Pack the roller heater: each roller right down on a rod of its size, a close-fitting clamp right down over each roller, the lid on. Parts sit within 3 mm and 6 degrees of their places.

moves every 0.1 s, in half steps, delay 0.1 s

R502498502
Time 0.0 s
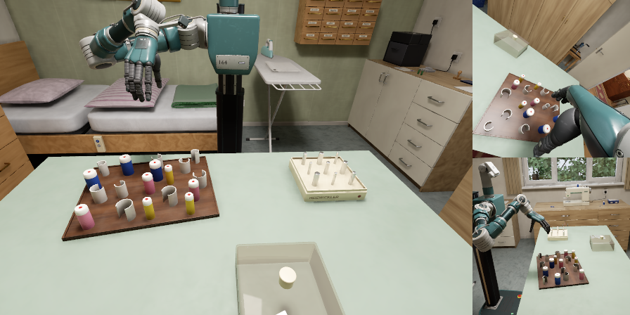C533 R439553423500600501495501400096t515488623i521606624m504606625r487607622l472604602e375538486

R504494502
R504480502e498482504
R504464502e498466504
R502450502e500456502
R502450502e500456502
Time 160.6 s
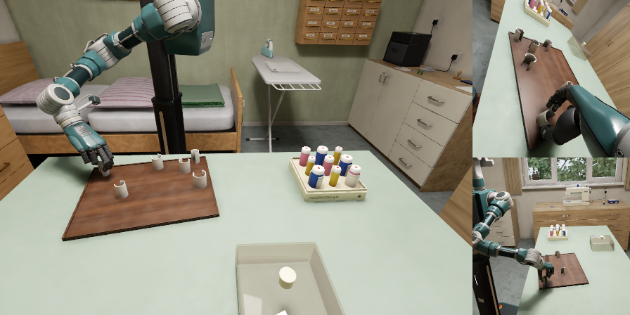C533 R393609410499600500586501449037t515521624i524573625m506573625r490540566l479539560e374541499

hold
hold
Rt500502500i500497500m500498500
Rt500508500i500491500m500492500
Rt500502500i500499500m500499500
Rt501506499i499498499m500498499r500500499l500500499
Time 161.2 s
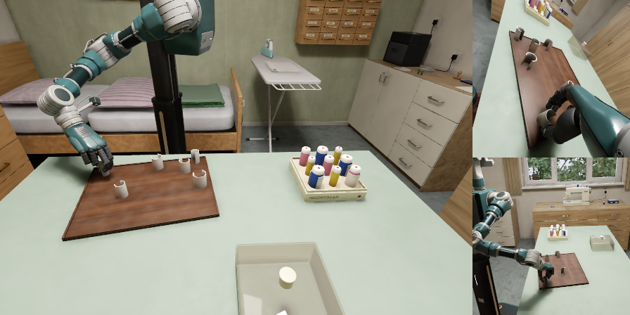C533 R393610410499600500586501449028t515525624i524567626m506568625r490540566l479539560e373541498

Rt500503500i500496500m500497500r500500501l501500500
Ri500496500
Rt500500501i500499500r500500501l500500501
Rt500501500i500499500m500501500
Rt501506498i500497499m500499499r500500499l500500499
Rt501510497i499494499m500497499r500500497l500500497
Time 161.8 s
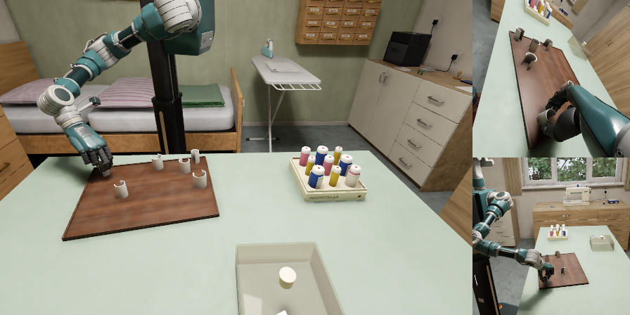C533 R393610410499600500586501449025t515527625i524566625m506566625r490540567l479539560e373541498

R504494500t501511497i499494498m500495498l501500497
R504474500r500500497e500500502
R508448501i499493499r500500497l501501498e501498508
R522426501500502500500i499494499r500500497l501500498e503498510
R540414499500504500500m500496499r500500497l500500498e501498506
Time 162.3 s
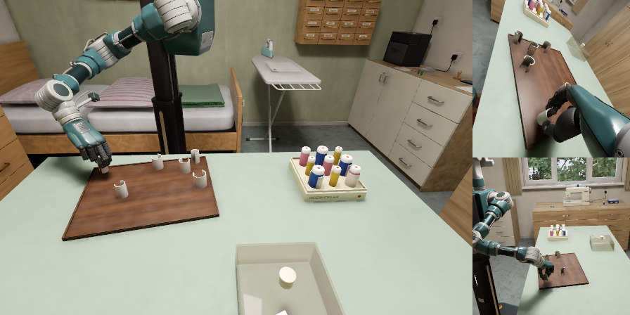C533 R393605410499600500586501449022t515529624i524565625m506565624r490540563l479540556e373540500

R567422496500504500500r500500497l500500498e500500500
R586436492500504500500e495498487
R600452488500504500500r500501497l500501498e495504475
R606468489500504500500e498516466
R612482489500504500500e517552460
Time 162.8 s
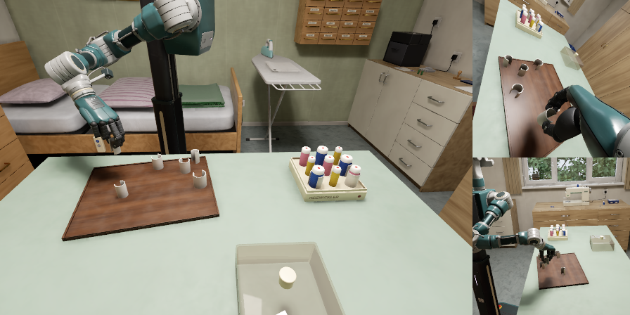C533 R411586408499600500584501446022t515529624i524565626m506565625r490540559l479540553e373540499

R614490490500506500500r500501499l500501499e542590453
R614494490e561606445
R614496488500504498500e554584438
R614498488500506498500r499501499l500501499e538556432
R612500489500506500500e524532422
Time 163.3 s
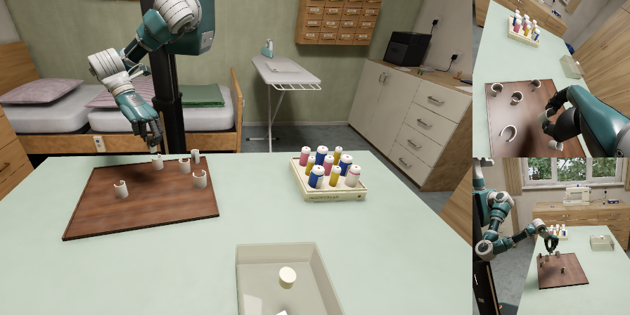C533 R440584405499600500582501443022t515529624i524565626m506565625r490541557l478541552e383559486

R612500489e526528417
R614498490498504500500
R614498490498504500500
R614498490500504500500
R614500488500504500500
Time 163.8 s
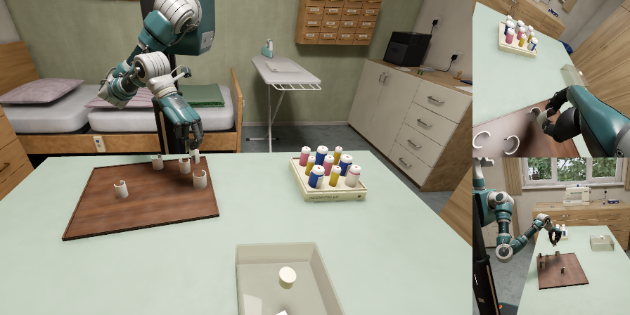C533 R469584402499600500580501440022t515529624i524565626m506565625r490542556l478542551e393568465

R614500488500506498500
R612500489
R612498491498504500500
R612498491498504500500
R612498489500504498500
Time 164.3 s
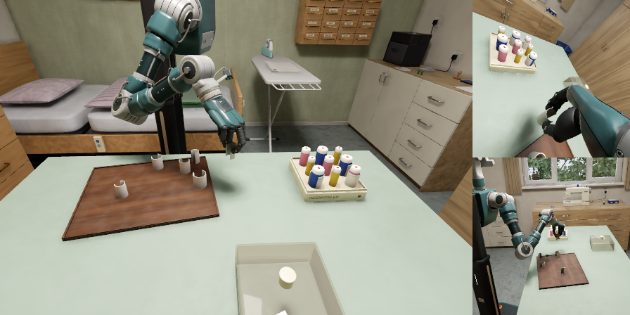C533 R499584399499600500577501436022t515529624i524565626m506565625r490542556l478542551e414574443

R612498489500504498500
R612498491498504498500
R612498491498504500500
R612498491500504498500
R612498491500504498500
